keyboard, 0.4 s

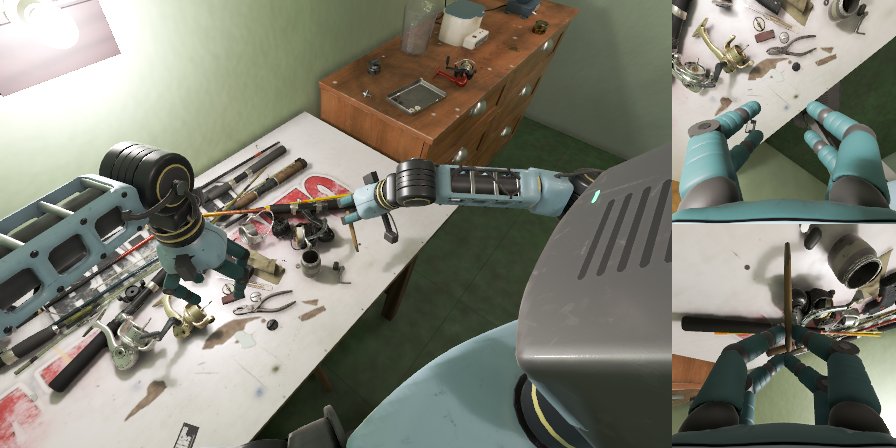R 50 611 531, -45 80 40, -83 -21 -52, 2, tips 19 -5 130, 19 14 131, -19 6 131, -19 -6 131. L -165 492 275, 10 99 -1, 99 -10 12, 47, tips 19 31 131, 19 -32 131, -19 -32 131, -19 32 131. Camera 734, 2 78 63, 100 -3 0

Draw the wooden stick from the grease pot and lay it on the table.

R> d23 f35 w14 k10 q1 l12 x2 L> d30 f64 s20 e6 l3 thumb 0 5 1 index 0 -6 1 middle 0 -6 1 ring 0 6 1
